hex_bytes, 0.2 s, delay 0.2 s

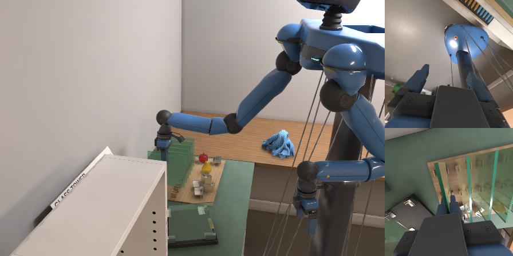R -118 879 1608, 0 100 0, 22 0 97, 9. L 441 883 1151, 12 99 2, -14 0 99, 94. Base. Camera 1060, 1 40 92, 100 -2 0

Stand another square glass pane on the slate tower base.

7EB5F67338027CBA2AFF5800800800800800800000800800800
